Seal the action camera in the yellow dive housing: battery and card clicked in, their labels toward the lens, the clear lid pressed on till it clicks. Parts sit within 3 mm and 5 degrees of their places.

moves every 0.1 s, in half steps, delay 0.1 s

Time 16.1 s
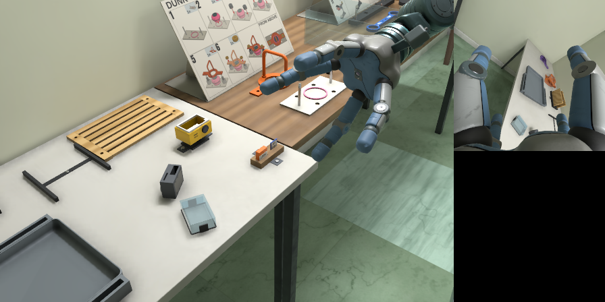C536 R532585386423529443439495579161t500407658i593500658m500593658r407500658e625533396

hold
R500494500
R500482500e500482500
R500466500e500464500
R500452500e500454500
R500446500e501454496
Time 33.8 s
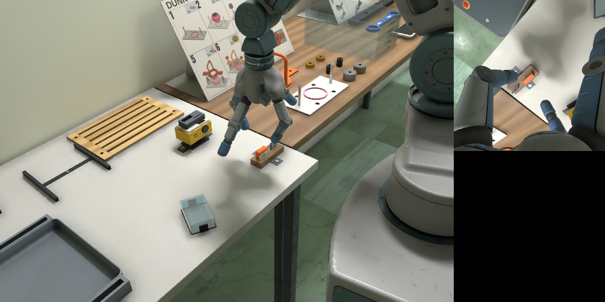C536 R517640455500600500426500567060t500462658i624500638m500541658r376500638e559523429

R500516500t500512500m500487500
Rt500507499m500488499
Rt500504499m500494499
Rt500503499m500497499
R500506500t500502500m500497500
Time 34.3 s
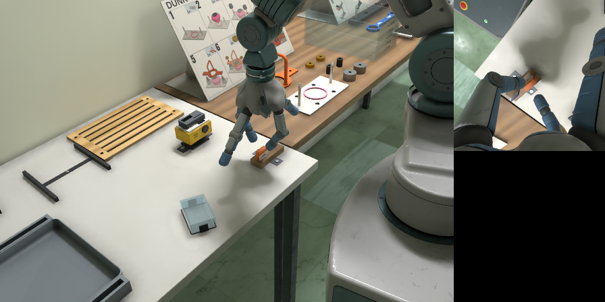C536 R517645455500600500427500568028t500478657i624500638m500524657r376500638e556525431

R498520499t500504498i499500501m500493497r501500501
R498528499t500509496i495500504m500485494r506500505
R498528499t500502499i499500500m500498499r500500501
R500520500t500504498i497500502m500494497r503500503
Rt500497502i503500498m500503502r498500498
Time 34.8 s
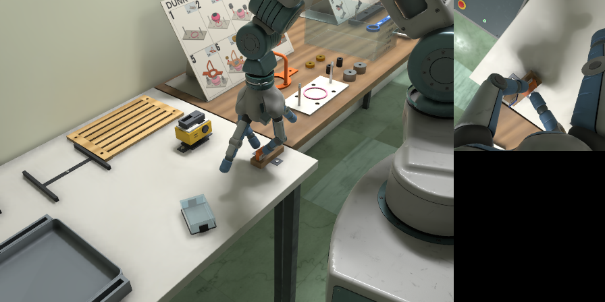C536 R517650455500600500427500568010t500485654i621500641m500514654r379500641e553527432

Rt500495503m500506504r498500498
Rt500495502m500506503
Rt500503498i498500502m500495498r500500499
Rt500504501i500500499m500497501r499500499
Rt500502501i501500499
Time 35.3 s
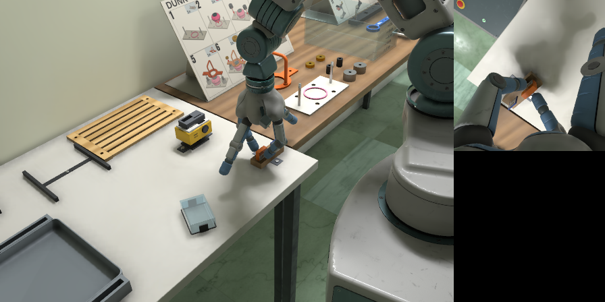C536 R517651455500600500427500568018t500481656i623500639m500518656r377500639e552527433

Rt500501502m500499502
Rt500504500m500497501
Rt500505500m500495500
Rt500505500m500495500
Rt500504498i499500501m500494497r501500501
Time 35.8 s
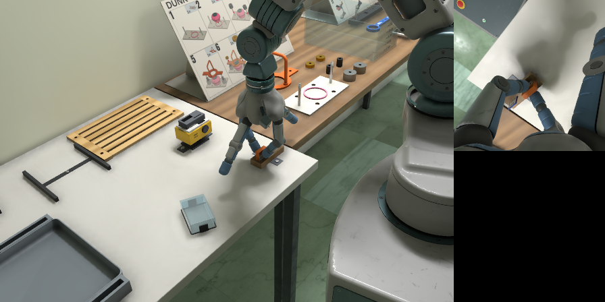C536 R517651455500600500427500568009t500486658i624500638m500514658r376500638e553527433

Rt500509494i495500505m500485491r505500504
Rt500514491i493500506m500478485r507500506
R500494500i493500506m500478486r507500506
R500482500t500514492i493500505r507500505
R501470498i493500505r507500505
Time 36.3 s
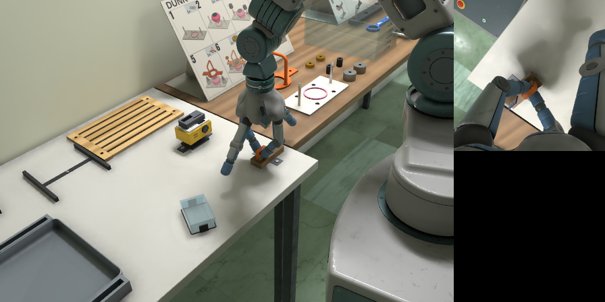C536 R517651455500600500427500568005t500488657i618500643m500512657r382500643e553527433

R500460500i493500505r507500505
R500456500i493500505r507500505
R500456500i493500505r507500505
R500466500i493500504r507500504
R500484500
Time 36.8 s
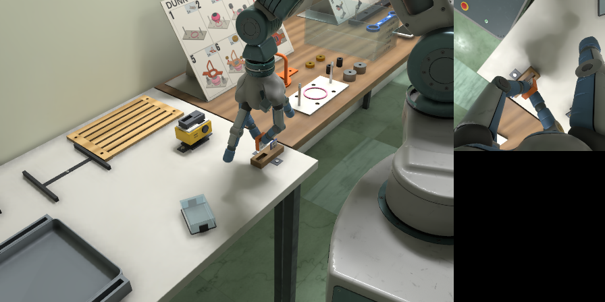C536 R517641455500600500427500568005t500488657i608500650m500512657r392500651e558522429

Rr504500502
Ri496500502r505500502
Ri495500502r505500502
R500486500
R497464501i496500502r503500501
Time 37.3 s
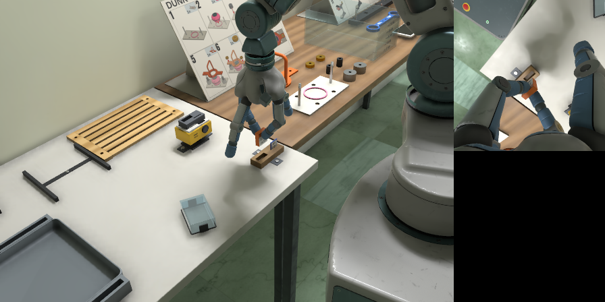C536 R517639455500600500427500568005t500488657i601500654m500512657r400500655e559521429

R478450511504498500500
R449450525510498502500
R418462538516498504500
R399482548519500507500
R390496553519500507500e429532515
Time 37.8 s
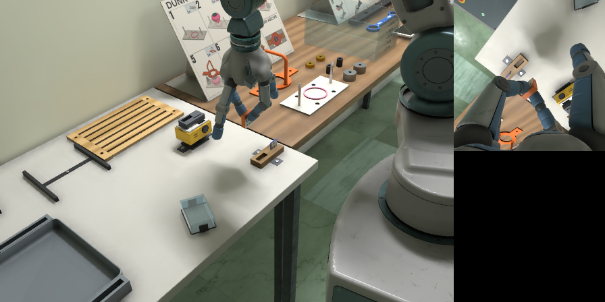C536 R507628460498600506426494567005t500488657i597500656m500512657r403500656e558520427

R390500555521498506500
R396500551521498506500
R404504546519498506500
R428516536515500506500
R460528520509500504500
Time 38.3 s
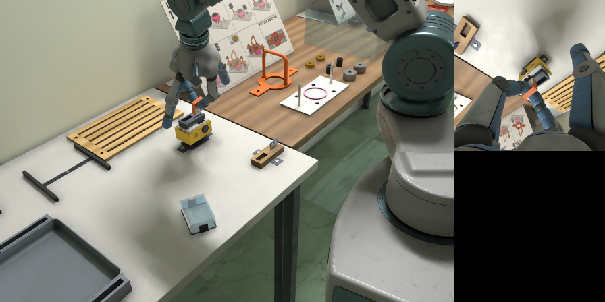C536 R479628474493597523426480564005t500488657i597500656m500512657r403500656e538528430

R484528509
hold
R500504500
hold
hold
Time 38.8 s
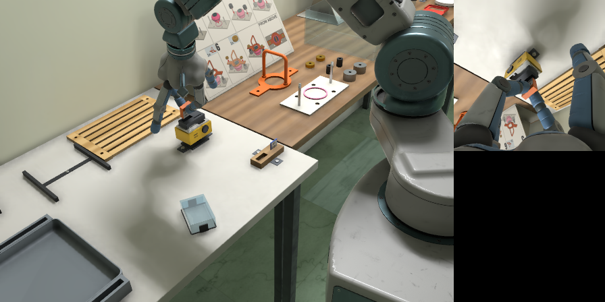C536 R474632477492596527426476563005t500488657i597500656m500512657r403500656e532531431

R500508500501500503500
R501514498
R502510494501500503500
R500504494498500499500
R500502500486500497500
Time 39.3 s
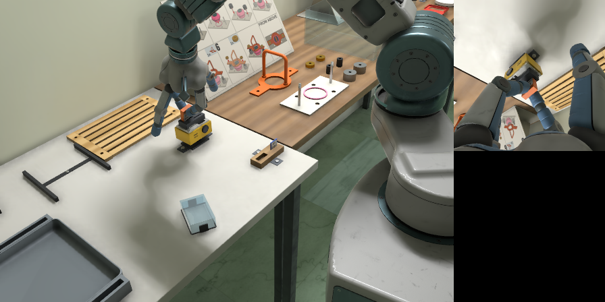C536 R474634477490596527427475563005t500488657i597500656m500512657r403500656e533532431

R496504509471502491500
R497506514466502489500
R495508513467500491500
R498508510479500494500
R500506506491500496500
